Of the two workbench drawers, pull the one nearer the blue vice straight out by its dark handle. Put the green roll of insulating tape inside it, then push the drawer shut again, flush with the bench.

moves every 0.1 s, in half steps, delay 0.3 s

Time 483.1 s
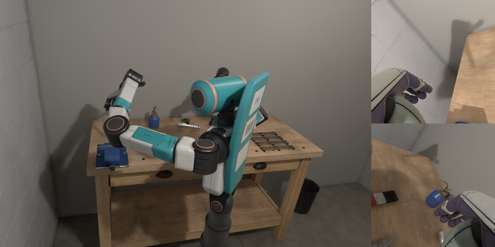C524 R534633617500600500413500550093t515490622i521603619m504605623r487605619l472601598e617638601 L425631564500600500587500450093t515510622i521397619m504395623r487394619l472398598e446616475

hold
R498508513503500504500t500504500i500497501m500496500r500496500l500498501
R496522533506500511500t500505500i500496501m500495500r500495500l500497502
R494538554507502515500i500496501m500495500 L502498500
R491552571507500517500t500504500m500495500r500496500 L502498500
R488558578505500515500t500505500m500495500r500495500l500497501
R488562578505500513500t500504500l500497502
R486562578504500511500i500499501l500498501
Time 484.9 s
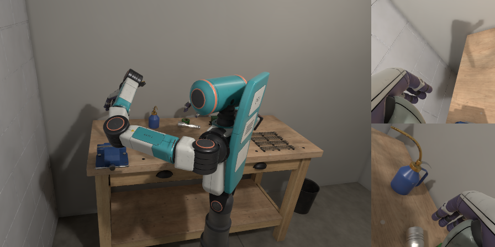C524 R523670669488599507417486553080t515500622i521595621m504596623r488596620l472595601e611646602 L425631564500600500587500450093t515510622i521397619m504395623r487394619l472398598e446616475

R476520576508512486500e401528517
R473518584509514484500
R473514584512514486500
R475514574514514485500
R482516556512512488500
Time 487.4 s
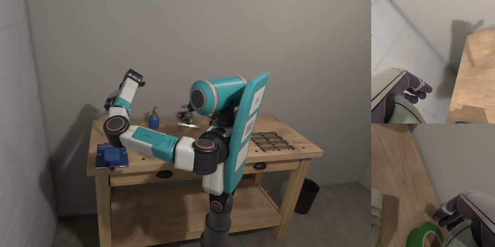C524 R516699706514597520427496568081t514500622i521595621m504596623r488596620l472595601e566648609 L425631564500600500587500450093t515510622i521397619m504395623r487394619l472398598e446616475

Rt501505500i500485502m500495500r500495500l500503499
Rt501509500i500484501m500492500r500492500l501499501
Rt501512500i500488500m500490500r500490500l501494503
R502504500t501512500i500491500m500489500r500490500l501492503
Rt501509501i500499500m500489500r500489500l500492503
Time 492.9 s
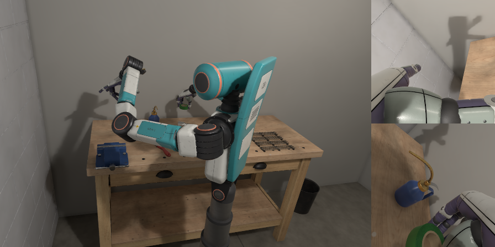C524 R510655663505597524407496536055t513509623i522578623m504579623r487571619l472572607e600628607 L426616564500600500587500450071t601501585i527360593m506471587r490467606l462380581e453615484

L508500499504496497500t505496491r501501496
L520502496506488491500t505495491r500501496e497500494
L539510493510480486500t505495491r500502496e491498485
L559518487511476482500t504496492r500502496e490504479
L568530485512474479500t504496491r500502496e489510476
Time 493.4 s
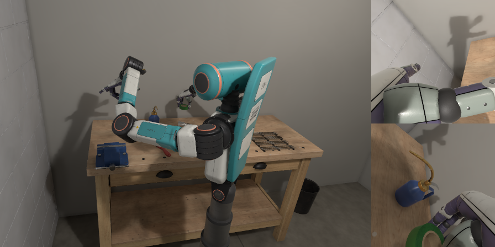C524 R510655663505597524407496536055t513509623i522578623m504579623r487571619l472572607e600628607 L427617564502600502588499452065t611495571i527359592m506471587r491469600l462380581e453616484

L570538481514472477500t504495490r500501496e488516468
L569546477516474477500t504495489r500501496e484516460
R500498498t501512498m500496500r501499500 L569550475516474475500t504494487r500500496e491530461
L566556473518476474500t503494489r500500496e502556469
L562562472518476474500r500500496e511576470
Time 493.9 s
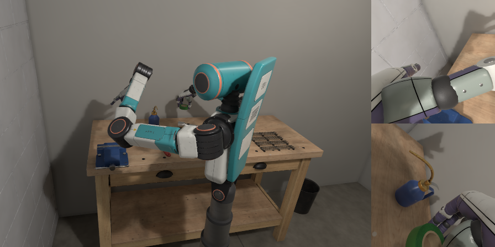C524 R510655663505597524407496536055t513509623i522578623m504579623r487571619l472572607e600628607 L444624561518597516596487474058t618488556i527359592m506471587r491472593l462380581e451618478

L558568471518478474500r500501496
L554568472518478474500
L551572470518478474500
L549576470518478474500t500501500
L545578471520480474500
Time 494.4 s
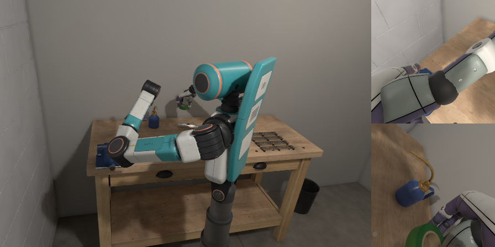C524 R510655663505597524407496536055t514509623i522578623m504579623r488571620l472572607e600629607 L461641555533587538594468492051t622481543i527359592m506471587r491473587l462380581e451634468

L543580471520480474500
L540582474520480476500t500500499e551574427
L538582475520480476500e557566422
L534584475520480474500e564562421
L532586478520480474500t500500499e570556420
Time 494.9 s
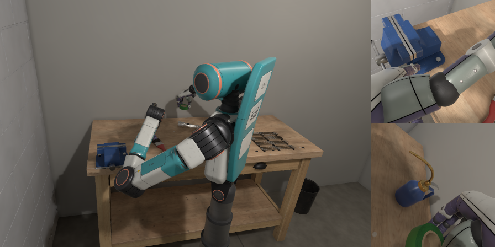C524 R510655663505597524407496536055t514509623i522578623m504579623r488571620l472572607e600628607 L474661548542569559584446502052t622482543i527359592m506471587r491473586l462380581e462658454

L529586480520480474500e573546421
L527586481520480474500
L525588483520480474500t500500499
L522588486518478474500
L519586490518478474500t501499499
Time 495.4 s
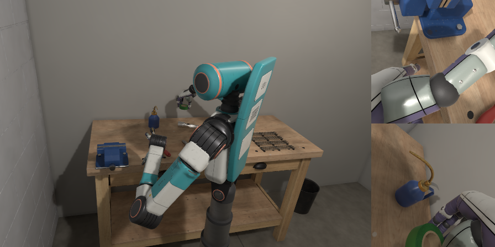C524 R510655663505597524407496536055t514509623i522578623m504579623r488571620l472572607e600628607 L483684543543545578568427505052t622481541i527359592m506471587r491473586l462380581e480674432

L517584495518480474500t501499499e562514464
L514582499518480474500t500501500e554512476
L513582502517478472500t500502502e551514488
L510578508517478472500
L507574515515480473500t500501502
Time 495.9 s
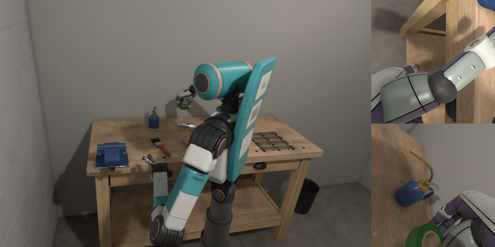C524 R510655663505597524407496536055t514509623i522578623m504579623r488571620l472572607e600628607 L488706541535521591548412502051t623481540i527359592m506471587r491473586l462380581e500681418

L504572522513480471500
L503568528513478471500
L501558536511478471500
L500548545509480472500
L498534543507482474500
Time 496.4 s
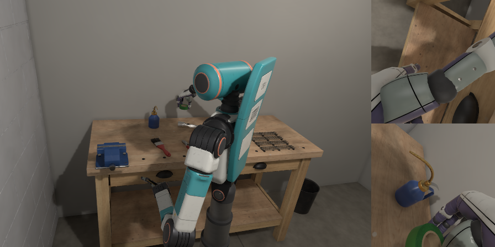C524 R510655663505597524407496536055t514509623i522578623m504579623r488571620l472572607e600628607 L489727545518499598522403495053t622483543i527359592m506471587r491473586l462380581e510684420

L498520533505486481500
L500508520502492487500
hold
hold
hold
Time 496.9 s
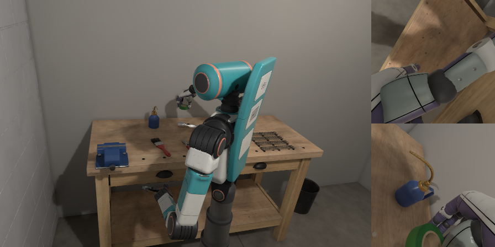C524 R510655663505597524407496536055t514509623i522578623m504579623r488571620l472572607e600628607 L488736555501489599501401489053t622483543i527359592m506471587r491473586l462380581e514687432

L500502502
L500512520
Rt500513497m501496499r499500500 L500520541e482500544
L498528555
L495530562
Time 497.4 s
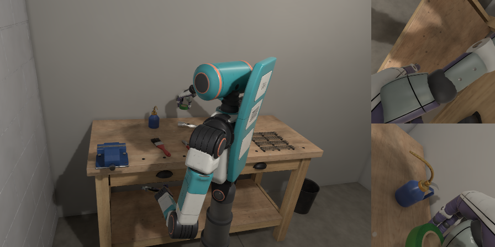C524 R510655663505597524407496536055t514509623i522578623m504579623r488571620l472572607e600628607 L488737556500489599500401489053t622483543i527359592m506471587r491473586l462380581e514688434

Ri499485498r501499500 L493522560
Rt500512498i499485499m500496500r501498499 L492514552
L490508545
Ri499483498 L491500538
L493492528
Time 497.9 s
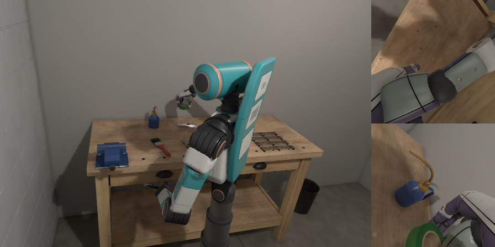C524 R510655663505597524407496536055t514509623i522579623m505580623r488571620l472572607e600628607 L487743572500489599500401489053t622483543i527359592m506471587r491473586l462380581e508687450

Rt500512497m500496499r500499500 L495484517
Ri499485498 L498480509
L500476502
L500470502
L500472502
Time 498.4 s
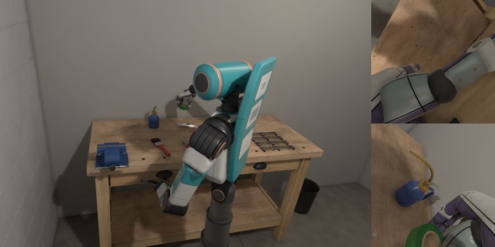C524 R510655663505597524407496536055t514509623i521578623m505579623r488571619l472572607e600628607 L485742579500490599500401490053t622483543i527359592m506471587r491473586l462380581e505685460

L500482502m499500500
Lm499500499
Lr500499500
hold
Lm501501499r501499500
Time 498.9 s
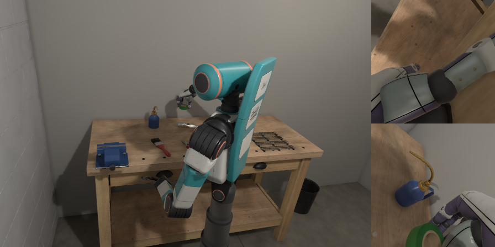C524 R510655663505597524407496536055t514509623i521579623m505580623r488571619l472572607e600628607 L485737579500490600500400490053t622483543i527359592m505471587r491473586l462380581e509686458

L499496496r501500500
L502496489m502501500r500501500
L506498480
L509498474m500500501r499502497e503504471
L511502463m498499500r499505492
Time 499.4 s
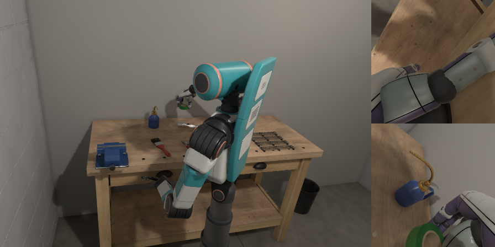C524 R510655663505597524407496536055t514509623i521579623m505580623r488571619l472572607e600628607 L485737579500490599500401490053t622483543i527359592m506471586r492472587l462380581e509686457

L515502450m497499498r499506490
L519502439m497500497
L522502433m498501496r500506490
L522502431m500502496r502506490
L522502431m503502496r503505489
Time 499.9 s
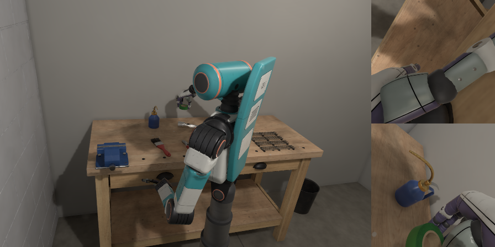C524 R510655663505597524407496536055t514509623i521579623m505580623r488571619l472572607e600628607 L487737571500489599501401489053t622483543i527359592m505470588r490471591l462380581e511687450

L523500428m503502497r504505489
L521500427m503502499
L519500427m503501500r502505490
L519500427m501500502r499505490e499486431
L519500427m499498503r498505491e497484429
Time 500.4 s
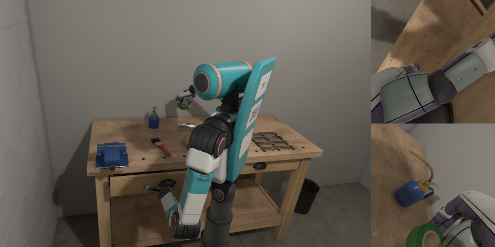C524 R510655663505597524407496536055t514509623i521579623m505580623r488571619l472572607e600628607 L492737555500490599501401490053t622483543i527359592m506471585r493472588l462380581e516688434

Rr499500500 L519500427m498499502r498504491e497482431
L521500427m498499500r497504491e496478434
L521500429r498504492e494474436
Rr501498500 L522500431e492474438
L520500435r501503492e492476445
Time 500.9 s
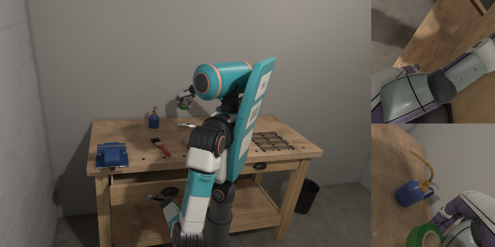C524 R510655663505597524407496536055t514510623i521579623m505580623r487571619l472572607e600629607 L496737538499489599501401489053t622483543i527359592m506471588r491473588l462380581e518685418

L518500444r503503492e489476453
L517500452r503503492e489478461
L513500461r504503492e488482468
L510500468e489486476
L506500478r502503491e491490483
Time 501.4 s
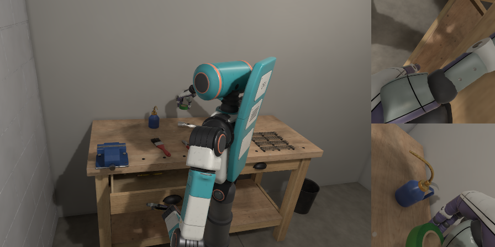C524 R510655663505597524407496536055t514510623i521579623m505580623r488571619l472572607e600628607 L500737524500489599501401489053t622483543i527359592m506471587r491473587l462380581e518679405

Lr499504491e490492492
Lr498504491
Lr498504491
Lr497504491
Lr497504490
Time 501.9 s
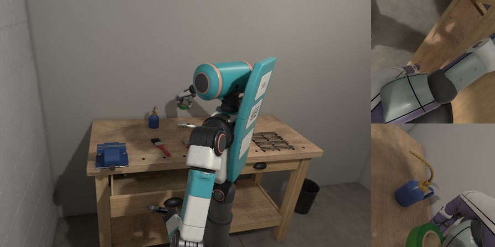C524 R510655663505597524407496536055t514510623i521579623m505580623r488571619l472572607e600628607 L501737520499489599501401489053t622483543i527359592m506471587r492472587l462380581e517677400

Lr498504490
Lr501504490
Lr503504491
Lr504504491
R500500488500498500500 Lr504504492
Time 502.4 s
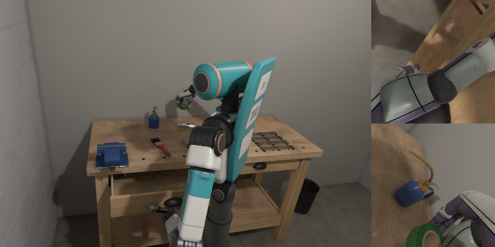C524 R510655663505597524407496536055t514510623i521579623m505580623r488571619l472572607e600628607 L501737520500489599501401489053t622483543i527359592m506471587r489473586l462380581e516677400

R496508466502490500500
R491514439504480497500 Lr501503492
R484520415501476496500 Lr499503492
R479522400499474496500 Lr497503493
R478522394499474496500
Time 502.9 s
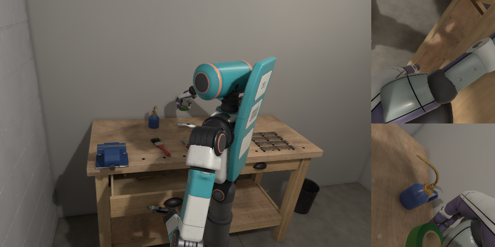C524 R509656659504597525405496531055t514510623i521579623m505580623r488571619l472572607e601628607 L501737520500489599501401489053t622483543i527359592m506471587r493473586l462380581e517677400

R478520394497474496500 Lr497502494
R478520394497472496500
R480522394495472497500 Lr500502494
R482520393495474497500 Lr502502493
R482520393496474499500 Lr503502493
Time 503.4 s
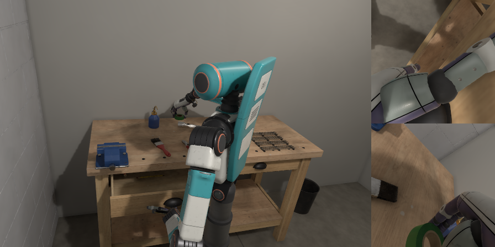C524 R503663632502597526400500507055t514510623i521579623m505580623r488571619l472572607e605629605 L501737520500489599501401489053t622483543i527359592m506471587r490473586l462380581e516677400

R482520393496474499500 Lr504503492
R486522395496474499500
R490522394496474499500 Lr502504492
R492524394496476501500 Lr500504492
R496526395496476501500 Lr498505492
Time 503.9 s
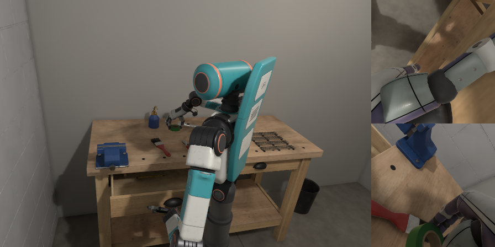C524 R498669603498597523402502482055t514510623i521579623m505580623r488571619l472572607e602635604 L501737520500489599500401489053t622483543i527359592m506471587r493472586l462380581e516677400

R500530394496476503500 Lr498505492
R505534395496478503500 Lr497504492
R509536397499478504500
R512540400501480504500
R517544405501482504500e501550463 Lr500503492
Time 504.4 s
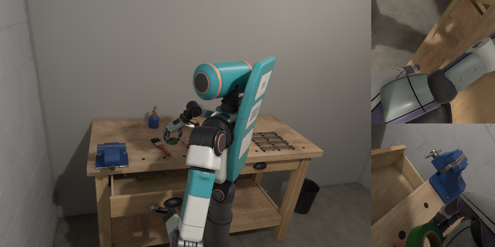C524 R496677574492598519408500460055t514510623i521579623m505580623r488571619l472572607e598645600 L501737520500489599501401489053t622483543i527359592m506471587r491473586l462380581e517677400

R519546417501484506500 Lr502502493
R518544434501486506500 Lr503501493
R513542453501490504500 Lr503501494
R509534472500494502500 Lr503502494
R506518487
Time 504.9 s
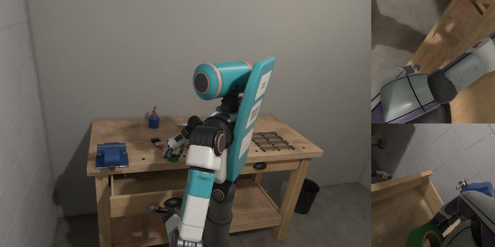C524 R500689550485597518417497445055t514510623i521579623m505580623r488571619l472572607e597657592 L501737520500489599501401489053t622483543i527359592m506471587r491473586l462380581e516677400

Lr500503493
Lr498504492
Lr498505492
Ri500484498r499499500 Lr497505492
Lr497505491
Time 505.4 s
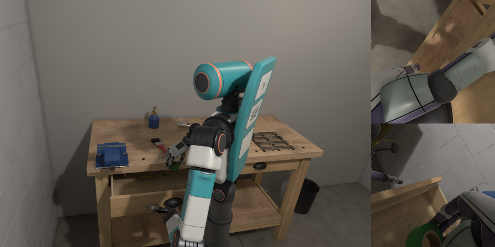C524 R501695544483597517419496441055t514510623i521579623m505580623r488571619l472572607e600661588 L501737520499489599500401489053t622483543i527359592m506471587r493472586l462380581e517677400

hold
Lr500504491
Lr503503491
R500498500
Lr504502492
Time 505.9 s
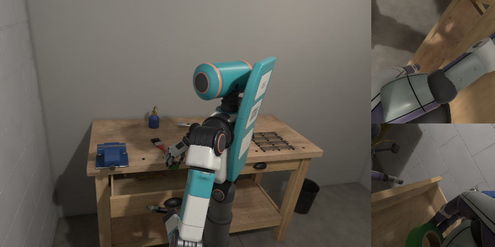C524 R501694545483597517419496442055t514510623i522579623m505580623r487571620l472572607e600661588 L501737520500489599501401489053t622483543i527359592m506471587r489473586l462380581e516677400

R502500500
R502520498 Lr502502493
R500544498 Lr500502493
R500568498 Lr498503493
R502584500 Lr497503494
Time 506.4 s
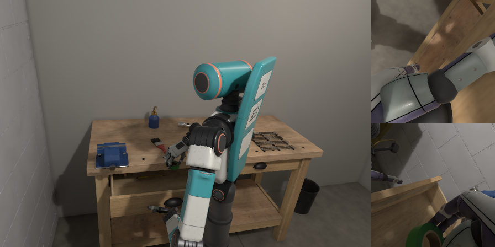C524 R501695545483597517419496442055t514510623i522579623m505580623r487571620l472572607e600660588 L501737520500489599501401489053t622483543i527359592m506471587r493473586l462380581e517677400

R502590500 Lr497503494
R502592498
R502588498 Lr499503494
R502580500 Lr501503494
R502568500 Lr503503494
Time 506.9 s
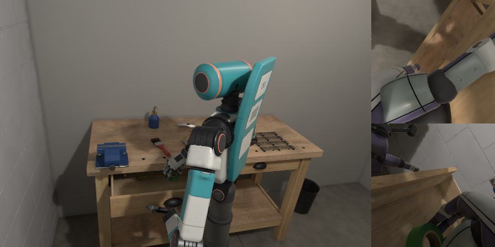C524 R501716545483597517419496442055t514510623i522579623m505580623r487571620l472572607e603664583 L501737520500489599500401489053t622483543i527359592m506471587r490473586l462380581e517677400

R500556500 Lr504503493
R500544498 Lr504503493
R502534498
R502520500 Lr500503492
L500500492r498503492
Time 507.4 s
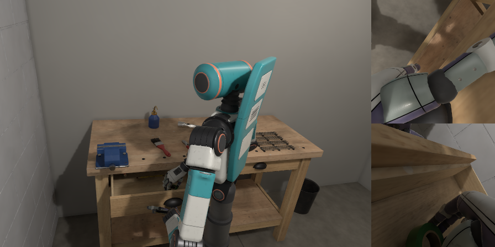C524 R501736545483597517419496442055t514510623i522579623m505580623r487571620l472572607e602669577 L501737520500489599500401489053t622483543i527359592m506471587r493473586l462380581e516677400

Lr498503493
R502502500 L502502491r497503493
R500502500t501510498i499487499r501500500 Lr497503493
Rt500504500i499495500m500498500
Rt499500500i500501500m500501500r499500500 Lr499502493
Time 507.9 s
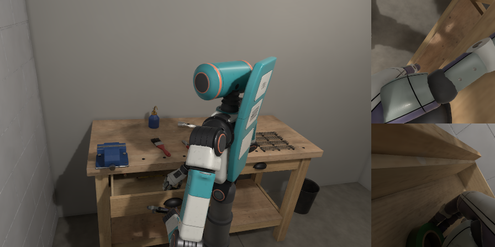C524 R501739545483597518419496442055t513510623i522579623m505580623r486571620l472572607e602670576 L501737520500489599500401489053t622483543i527359592m506471587r492473586l462380581e516677400

Rt500499500r499501500l500501500 Lr501502493
Rm500501500l500502500 Lr503502493
Rt500499500i500501500m500501500r500502500l500502500 Lr503503493
Rt500497500i500502500m500502500r500503500l500503500 Lr504503493
Rt500494499i500506500m500505500r501507500l500506499
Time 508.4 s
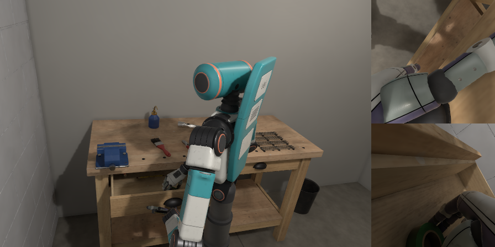C524 R501739545483597518419497442058t513509623i522581623m505582623r486572620l472573607e602670576 L501737520500489599500401489053t622483543i527359592m506471587r490473586l462380581e516677400

Rt501492499i499508500m500508500r501513500l500511498 Lr501503493
Rt502489498i499509499m500510500r501517500l500514496 Lr499504492
R504502499t502489498i499508498m500509499r501516500l501511497 Lr498504492
Rt503492499l501508497 Lr497503492
R502498500l500506498 Lr497503493
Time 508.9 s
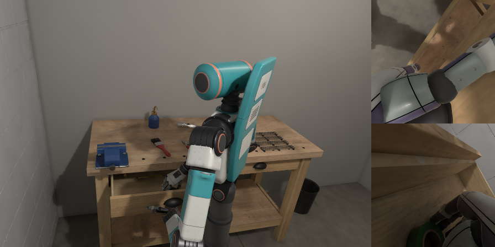C524 R501739545483597517419496442070t513504622i522589623m505589623r487583620l472583606e601670576 L501737520499489599500401489053t622483543i527359592m506471587r493473586l462380581e517677400

R502480500
R500456498t502500500 Lr499503493
R500430498t499504501 Lr501502493
R500410500t499505501 Lr503502493
R500398500e504480524 Lr503502493
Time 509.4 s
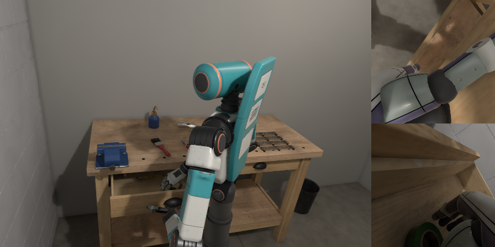C524 R501737545483597517419497442086t516494621i521595622m505596622r488596620l472595602e602670576 L501737520500489599500401489053t622483543i527359592m506471587r490473586l462380581e516677400

R498394500 Lr504502493
R488396502500496500500
R475400507500492498500 Lr501503493
R463406509500488498500 Lr498504493
R457412508500484500500 L500500492
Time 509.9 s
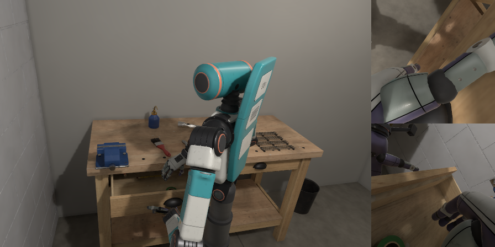C524 R501711545483597517419496441081t516499622i521595621m505596622r488596620l472595602e603664582 L501737520500489599500401489053t622483543i527359592m506471587r493472586l462380581e516677400

R463426509500486500500 Lr497504492
R477442506500490500500 Lr497504492
R490466502500494502500
R498486500 Lr499503492
L507502493r502503492
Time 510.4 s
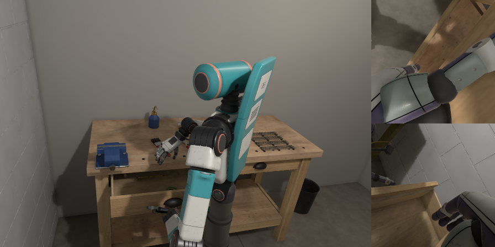C524 R491688547482597515426497432081t515499622i521595621m505596622r488596620l472595602e589660592 L501737520500489599500401489053t622483543i527359592m506471587r491473586l462380581e516677400

R500500498 Lr503503492
Lr503503492
L502502498r504502493
L499502504r503502493
L495500515r501502495
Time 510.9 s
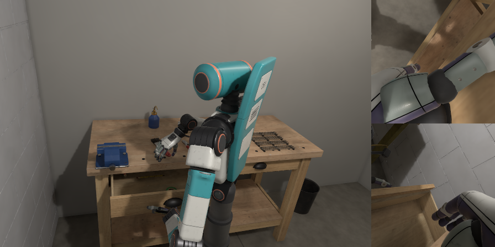C524 R490685548481597515428496431081t515499622i521595621m505596622r488596620l472595602e586658593 L501737520500489599500401489053t622483543i527359592m506471587r492473586l462380581e516677400

L491498528m500499501r498501498
L488496545m500497504r497499501
L484496558m499495506r497498504
L482496566m499494508r497497505
L481496571r498497506
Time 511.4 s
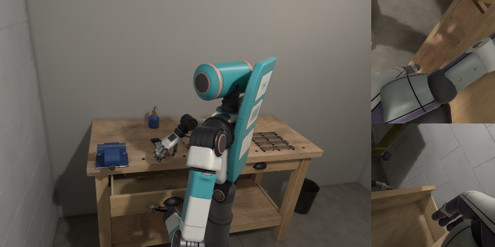C524 R490685547481597515428496431081t515499622i521595621m505596622r488596620l472595602e586658593 L500738522500491600500400491052t622483543i527359592m506472584r493474583l462380581e518678403

L480496575m499494507r500500501e492524565
L480496577m499496504r502501498e488520567
L480498577m500498502r502502497e489518569
L480498575m501501499r501501498e489516569
L480496575m502502496e489512569
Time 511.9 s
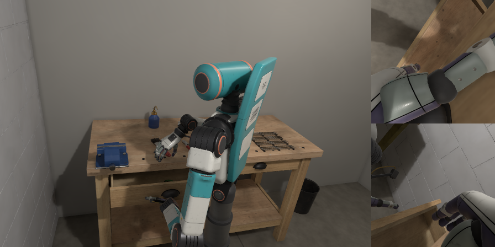C524 R490685547481597515428496431081t515499622i521595621m505596622r488596620l472595602e586659593 L496737539500490600500400490054t622483543i527359592m505469590r490471589l462380581e518684416

L480496577m502503495e487508572
L480494579m501503494e485504574
L482492579m499503496e483502574
L482490577m498501498e483498572
L481490575m497500502e483496572
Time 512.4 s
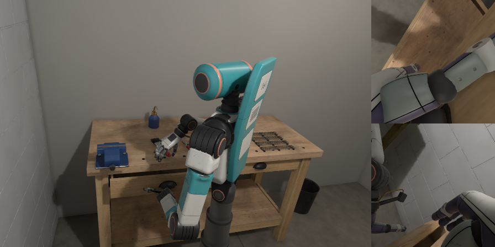C524 R490685547481597515428496431081t515499622i521595621m505596622r488596620l472595602e586659593 L491738556500490600500400490053t622483543i527359592m507471586r491473586l462380581e515688433

L482490568m497497505e482494566
L483490560m498496507e483492560
L487492547m500495506e487490549
L489494539m502495505e487490539
L489496530m502496503
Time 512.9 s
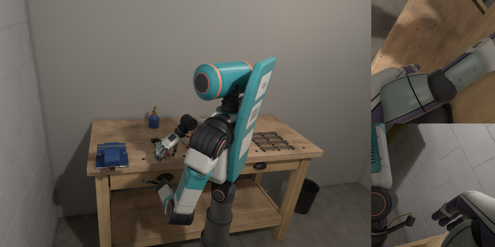C524 R490685547481597515428496431081t515499622i521595621m505596622r488596620l472595602e586659593 L487738573500490600500400490053t622483543i527359592m504472586r491473586l462380581e511687450

L493498526m502498500
L496496521m502499499
Lm501499500
Lm499499502
Lm497497505
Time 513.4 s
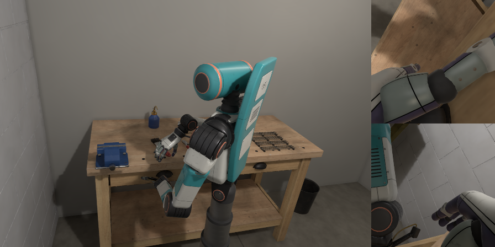C524 R490685547481597515428496431081t515499622i521595621m505596622r488596620l472595602e586658593 L485738579500491600500400491053t622483543i527359592m507471586r491473586l462380581e508685458

Lm497496508
Lm497494510
R498500502 L497490519
L497494515
L498504509m500494505
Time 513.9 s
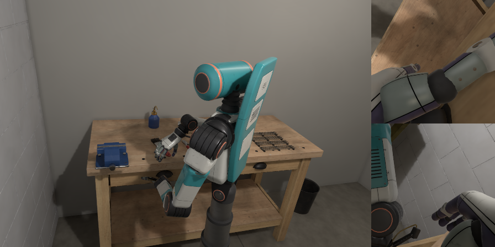C524 R491685547481597515428496431081t515499622i521595621m505596622r488596620l472595602e587659593 L485738579501492600500400492052t622483543i527359592m506472586r491473586l462380581e508685459

L499518504m501494503
R498500502 L501528506m502495501
L506526489m502498498
L511518463m503500498
L517506440m501503497
